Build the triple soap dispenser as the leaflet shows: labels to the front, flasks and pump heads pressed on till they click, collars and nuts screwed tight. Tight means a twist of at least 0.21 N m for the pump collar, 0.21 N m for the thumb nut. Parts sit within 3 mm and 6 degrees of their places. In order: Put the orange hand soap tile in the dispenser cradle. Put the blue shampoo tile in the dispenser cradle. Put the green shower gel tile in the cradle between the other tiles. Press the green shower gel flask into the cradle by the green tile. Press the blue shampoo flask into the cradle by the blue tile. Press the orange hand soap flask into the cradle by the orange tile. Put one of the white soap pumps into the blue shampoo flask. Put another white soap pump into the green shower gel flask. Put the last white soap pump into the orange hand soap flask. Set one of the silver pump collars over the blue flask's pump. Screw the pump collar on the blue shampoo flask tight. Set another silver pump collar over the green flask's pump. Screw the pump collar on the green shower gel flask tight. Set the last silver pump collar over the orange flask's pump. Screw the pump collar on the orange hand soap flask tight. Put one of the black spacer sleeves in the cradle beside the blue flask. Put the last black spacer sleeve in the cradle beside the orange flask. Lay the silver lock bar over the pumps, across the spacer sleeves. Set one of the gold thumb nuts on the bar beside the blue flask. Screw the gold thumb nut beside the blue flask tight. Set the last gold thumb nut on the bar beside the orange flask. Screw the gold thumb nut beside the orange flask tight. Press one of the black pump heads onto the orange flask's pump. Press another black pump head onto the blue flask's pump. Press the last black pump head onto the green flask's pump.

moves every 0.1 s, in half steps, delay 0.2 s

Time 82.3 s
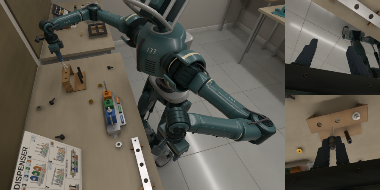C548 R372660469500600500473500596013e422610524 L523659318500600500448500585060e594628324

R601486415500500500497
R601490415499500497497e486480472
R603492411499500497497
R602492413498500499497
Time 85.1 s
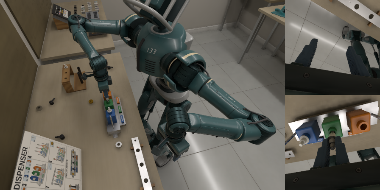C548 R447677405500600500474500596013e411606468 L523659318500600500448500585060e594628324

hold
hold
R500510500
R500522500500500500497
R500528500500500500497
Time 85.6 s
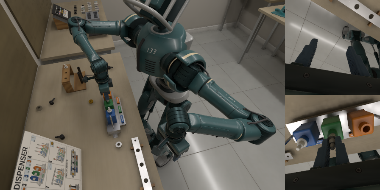C548 R447679405500600500474500596013e410607468 L523659318500600500448500585060e594628324

R498526499500500500497
R500516500500500500497
R500506500497500501497
Re502492501
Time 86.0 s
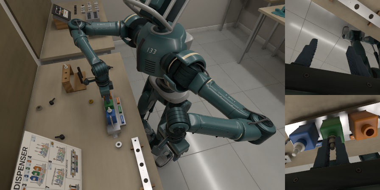C548 R447684405500600500474500596013e410610467 L523659318500600500448500585060e594628324

R499504502500500500500
hold
R500504500500500500515
hold
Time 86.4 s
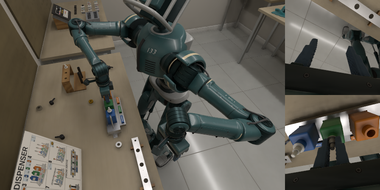C548 R447684405500600499473501596013e410609467 L523659318500600500448500585060e594629324

hold
hold
hold
hold
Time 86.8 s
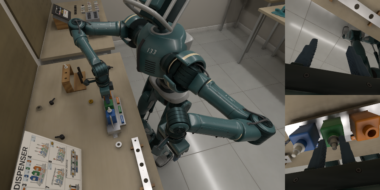C548 R447684405500600499473501596027e410609467 L523659318500600500448499585060e594629324

R499482502
R498456503
R490424510
R478408522501502498508
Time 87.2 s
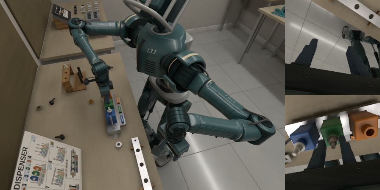C548 R447680405500600499474501596028e411606468 L523659318500600500448500585060e594629324

R451418550501506498500
R423446576502508501500
R407474592502510501500e506504623
R402494596500508500500e515514623
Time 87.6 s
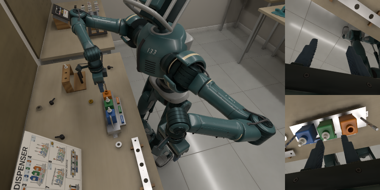C548 R436663415500600500477500597036e411600485 L523659318500600500448499585060e594629324

R402508596500508500500e524522617
R399514597502508501500e530528606
R399514597502508501500e533530592
R401514598502508501500e535526580
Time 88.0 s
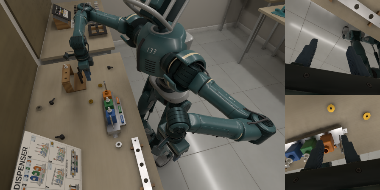C548 R415664436500600499483501599036e415605511 L523659318500600500448499585060e594629324

R402516596502508501500e534520565
R400516595502508501500
R399514597502506501500
R401516598502506501500
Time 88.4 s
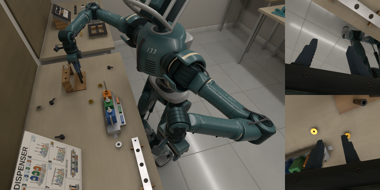C548 R394667457501600500489500599036e423610526 L523659318500600500448499585060e594628324

R399516597501508503500
R400518595501510503500
R407524588502508501500
R416530579502506501500e491502488
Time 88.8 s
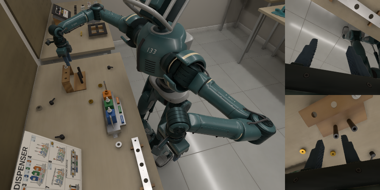C548 R373670478501600500495500600036e426613530 L523659318500600500448500585060e594628324

R441534556501504503500e489500487
R464532530
R485520510502502501500
R495508502
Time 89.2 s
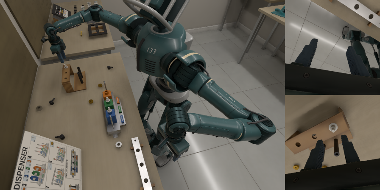C548 R360677490501600500498500600036e424614528 L523659318500600500448500585060e594628324

hold
hold
hold
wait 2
R499500497
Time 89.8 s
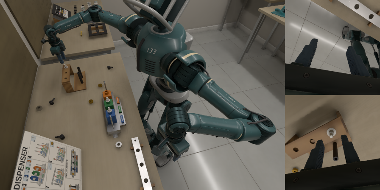C548 R360678491501600501499499600036e423614527 L523659318500600500448500585060e594628324

hold
R501500498
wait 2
R500516500
R501534498499500502500
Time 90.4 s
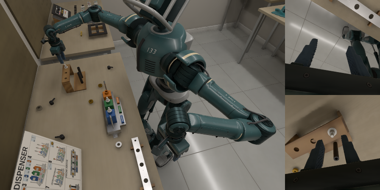C548 R360678490501600501499499600036e423614527 L523659318500600500448500585060e594628324

R501544498
R503544499
R501540498
R500534500
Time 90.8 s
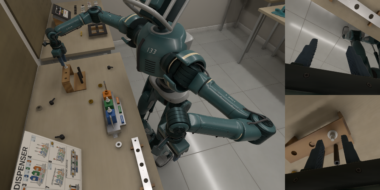C548 R360685490500600500499500600036e423617527 L523659318500600500448500585060e594628324

R500520500
hold
R500500500
R500500500500500500474
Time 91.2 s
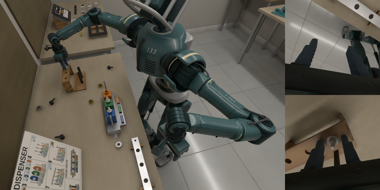C548 R360691490500600500499500600036e422618526 L523659318500600500448500585060e594628324

hold
hold
hold
hold
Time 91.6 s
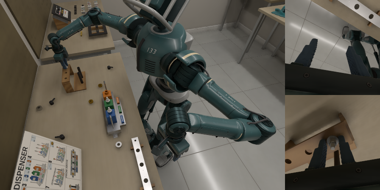C548 R360691490500600500499500600016e422618526 L523659318500600500448500585060e594628324

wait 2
R500500500500500500497
R500500500500500500497
R500500500500500500497
R500500500500500500497
R500500500500500500497
R500500500500500500497
R500500500500500500497
R500500500500500500497
R500500500500500500497
R500500500500500500497
R500500500500500500497
R499500502500500500497
R501500503500500500497
R502500501500500500497
R500500500
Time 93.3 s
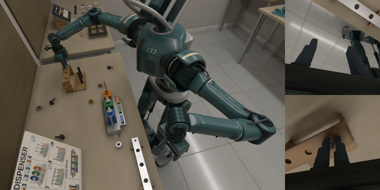C548 R360691490500600500499500600013e423618526 L523659318500600500448500585060e594628324

R498500499500500500497
R500500500500500500497
R500488500500500500497
R500468500500500500497
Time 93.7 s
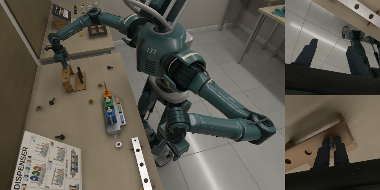C548 R360691490500600500499500600013e423618526 L523659318500600500448500585060e594628324

R500442500500500500497
R500420500500500500497
R500410500500500500497
R502406501500500500497
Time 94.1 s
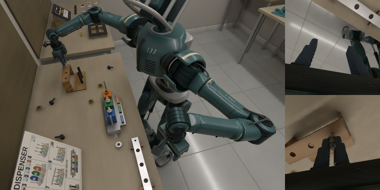C548 R360680490500600500499500600013e424615528 L523659318500600500448500585060e594628324

R521416482500498500497
R557430452500494500497
R586450429501492498497e514484515
R603468416501490498497
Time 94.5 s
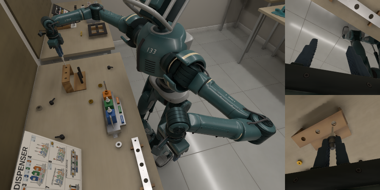C548 R365662486499600500497500600013e426612530 L523659318500600500448500585060e594628324

R607484411499490497497
R608490410499490497497
R611492409499490497497
R612494407499490497497e480480470
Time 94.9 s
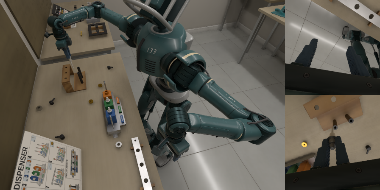C548 R387657468499600501489499599013e426610530 L523659318500600500448500585060e594628324

R612494407498490499497e475470458
R612492407498492499497
R611494409499492497497
R611496409499490497497
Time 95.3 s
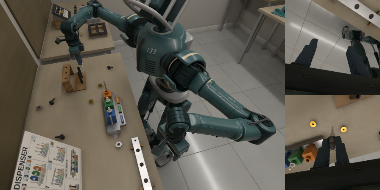C548 R411655448498600500482499598013e421604522 L523659318500600500448500585060e594628324

R611502409499488497497e466462398
R604508414499490497497e471464392
R585516431499492497497e480478406
R556526454499494497497e487492433
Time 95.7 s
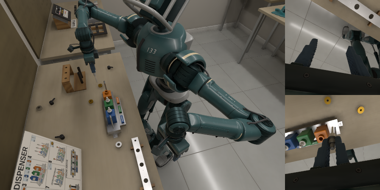C548 R434654430499600501475499597013e414597501 L523659318500600500448500585060e594628324

R530526476e492504461
R512514491
hold
hold
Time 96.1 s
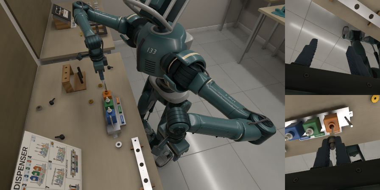C548 R441659424499600501473499596013e412596491 L523659318500600500448500585060e594628324

hold
R503516499
R504534497
R503546499498500499497
R500550500498500499497
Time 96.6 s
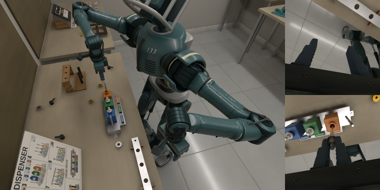C548 R442661423500600500473500596013e412598491 L523659318500600500448500585060e594628324

R500552500500500500497
R500552500500500500497
R500548500500500500497e496518491
R500540500499500502497
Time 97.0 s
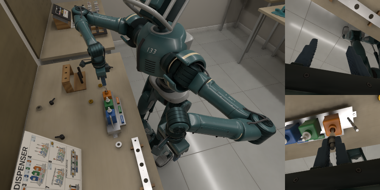C548 R442672423500600500473500596013e410604489 L523659318500600500448500585060e594628324

R500522500499500502497
R502508501500500500497
R500500500500500500497
R500500500500500500497
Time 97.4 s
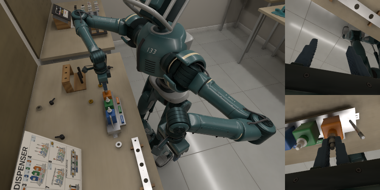C548 R442679423500600500473500596013e410606488 L523659318500600500448500585060e594628324

R500500500500500500497
R500510500500500500497
R500522500500500500497
R500528500500500500497
R500526500500500500497
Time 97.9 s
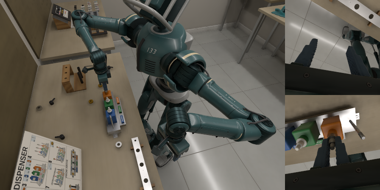C548 R442680423500600500473500596013e409607488 L523659318500600500448500585060e594628324

R500516500500500500497
R500506500500500500497
hold
hold
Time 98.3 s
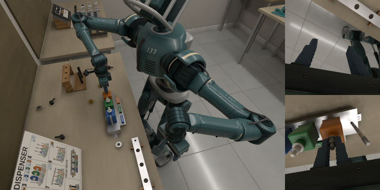C548 R442684423500600500473500596013e409609487 L523659318500600500448500585060e594628324

R500506500500500500515
hold
hold
hold
hold
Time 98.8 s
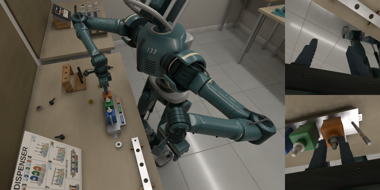C548 R442684423500600499473500596027e409609487 L523659317500600500448499585060e594628324

hold
R500482504
R499456506
R496426507
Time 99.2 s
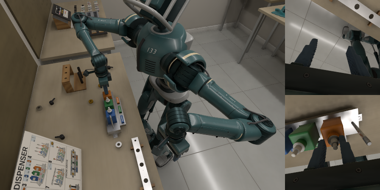C548 R442683423500600500473500596028e409609487 L523659318500600500448500585060e594628324

R495406518501504498500e514452536
R486408554499530493500e525462585
R475422589501556487518e537486633
R469436609501566482500e552512649
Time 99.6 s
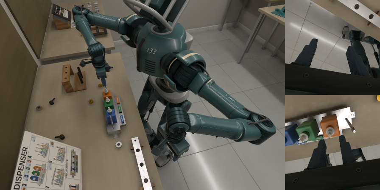C548 R441665428502600499481501598028e412600498 L523659317500600500448499585060e594628324

R470446607500562484500e563524637
R476460583502548488500
R485476556502532492500
R490488529502516497500
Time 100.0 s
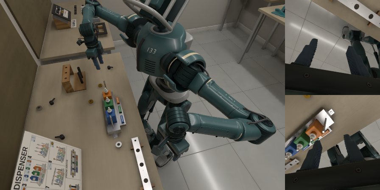C548 R435653450512599496524501597046e424604526 L523659318500600500448499585060e594628324

R497496510501506498500
hold
hold
R500502500
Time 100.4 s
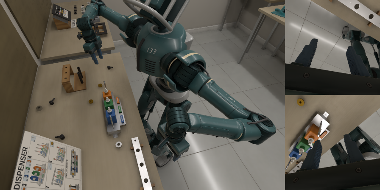C548 R434652453514599496531500595046e427606530 L523659318500600500448500585060e594628324

R500504500499502497500
R501506498496506486500
R500510496490514474500
R497512494483526461500
R488514493475536451500
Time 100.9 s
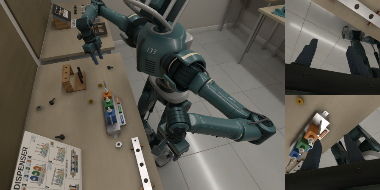C548 R434652453520598493534500594046e427608531 L523659318500600500448500585060e594628324

R473516494470548444500
R451520505466560442500
R425524522463574443500
R395534551464588450500
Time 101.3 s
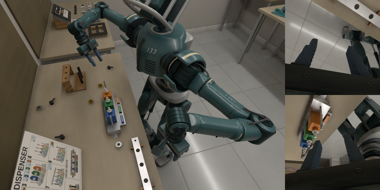C548 R430656452548580465561498579046e435616540 L523659318500600500448499585060e594628324

R374548590469598457500
R362560638476606468500e590500548 Le498500499
R368568690488610480500e592482545
R386568739502612488500e591466533 Le500496500
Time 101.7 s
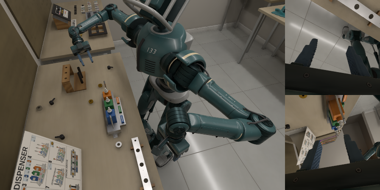C548 R407664466531549419595483527046e453620552 L523659318500600500448499585060e594628324

R417558773512608495500e589458525
R452538790522600501500e578454516
R487510780528586504500e565446507
R512488752531572506500e554452503
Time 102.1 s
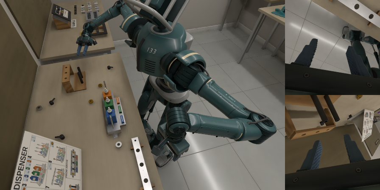C548 R385677519466551421583478449046e471612558 L523659318500600500448499585060e594628324

R525474709529558505500e545456498
R528472658523542504500e532466495
R521478597515526502500e518478496
R509490542508512502500e508488498
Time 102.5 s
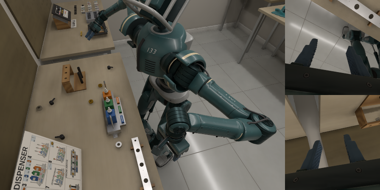C548 R387674569432562459548495412046e480603557 L523659318500600500448500585060e594628324

R501498507e504494497
hold
hold
R499500497
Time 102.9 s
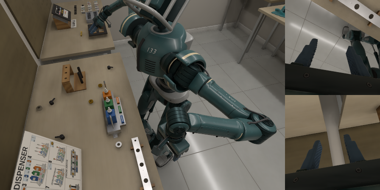C548 R389671578428562469541500409046e481601557 L523659318500600500448500585060e594628324

hold
B499500504
B498501513
B497502526
B495503539
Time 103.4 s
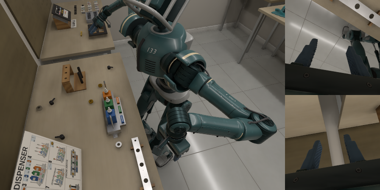C548 R387672576429562467542500409046e480601557 L526659318500600500447500585060e597628326

B493504550
B491505560
B491506567
B490506573
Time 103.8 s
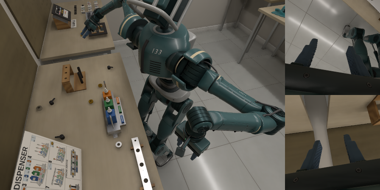C548 R373672555435562457555500416046e467602549 L546659319500600500435500576060e615628337

B489506576
B489505577
B490505575
B490505571
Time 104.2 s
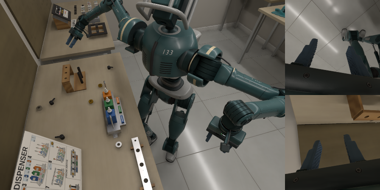C548 R356671518446562444572500431046e449601533 L578659327499600500420499560060e641628360

B491505565
B492505557
B494504547
B495503536
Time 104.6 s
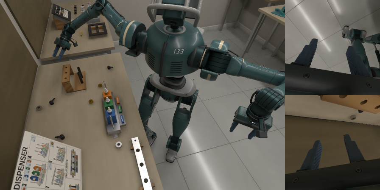C548 R348671483458562434584500446046e436601517 L603659339499600500410499543060e659628384

B497502523
B499501511
B500499507
B500498515
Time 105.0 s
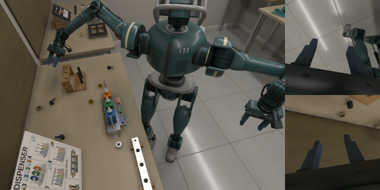C548 R347671469463562431588500453046e432601509 L613659346499600500407499536060e664628395

B501497529
B502497543
B502496554
B502495562
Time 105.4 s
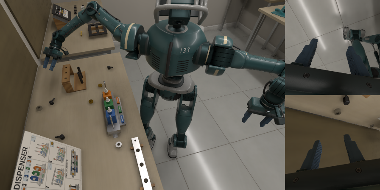C548 R344671454469562428592500460046e426601501 L619659352500600500404500528060e667628404

B502494569
B502493575
B502493577
B502493576
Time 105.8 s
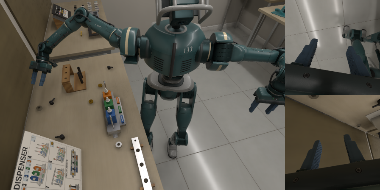C548 R343671414484562424598500479046e414601476 L633659369499600500400499508060e669628431

B502494573
B502494569
B502495563
B502495555
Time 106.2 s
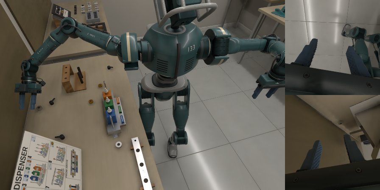C548 R352671372501562422600500501046e407601448 L644659392499600500401499486060e666628460

B502496544
B501497532
B500499519
hold
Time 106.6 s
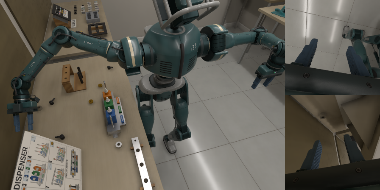C548 R361672346512563423599500515046e406601429 L648659406500600500404499473060e661628477

hold
hold
hold
hold
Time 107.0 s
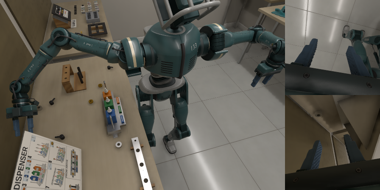C548 R363671344513562423599500516046e406601428 L649659408500600500404500471060e660628478

hold
R500506500e500506500 L500506500e500506500
R500520500e500520500 L500520500e500520500
R500536500e500536500 L500536500e500536500
R500548500e498546499 L500548500e499544502
R500552500e498548499 L500552500e498542503
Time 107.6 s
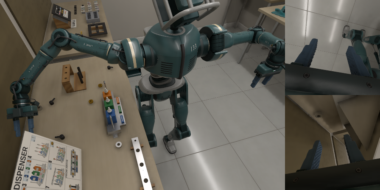C548 R363675344513562423599500516046e406606428 L649662408500600500404500471060e660632478

R500546500e498544499 L500546500e498540503
R500538500e500538500 L500538500e500538500
R500536500e500536500 L500536500e500538500
R500532500e500534500 L500532500e501536498
